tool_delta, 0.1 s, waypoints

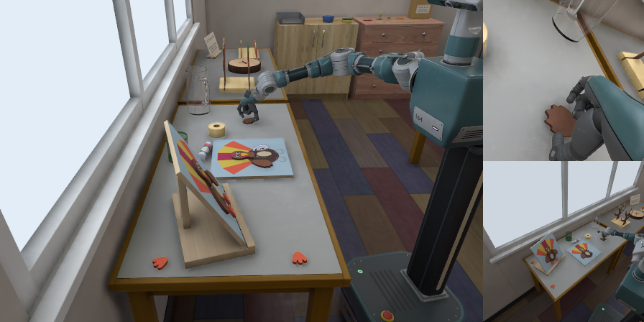R 21 673 1495, 1 100 0, -70 1 72, 33, tips 15 14 109, 15 80 110, 6 43 74, -10 41 66, -22 39 59. Base. Camera 685, -1 51 86, 100 1 0

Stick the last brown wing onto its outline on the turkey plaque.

R500500516500500500493t501505498i501495498m500500500l500500500 B500500500
